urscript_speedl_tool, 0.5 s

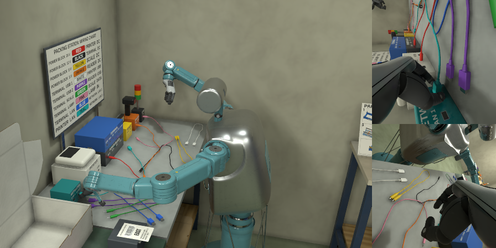R -79 776 2095, -25 97 -7, 32 1 -95, 12, tips 18 28 107, 17 66 108, 7 44 74. L -409 940 1378, -67 72 17, -25 0 -97, 7, tips 18 -34 123, 15 -68 125, 7 -45 63. Base. Camera 974, 2 40 92, 100 -4 0

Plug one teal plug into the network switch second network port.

speedl(in_tool([0.000, 0.000, 0.000, 0.00, 0.00, 0.00]), a=5) # right
rq_move(221) # right
set_thumb([0.000, 0.000, 0.000]) # right
set_index([0.000, 0.000, 0.000]) # right
set_middle([0.000, 0.000, 0.000]) # right
speedl(in_tool([0.006, -0.003, -0.009, -0.07, 0.00, -0.07]), a=5) # left
rq_move(219) # left
set_thumb([-0.005, 0.011, 0.002]) # left
set_index([0.000, 0.005, 0.000]) # left
set_middle([-0.002, 0.001, 0.014]) # left
set_base([0.000, 0.000, 0.000])
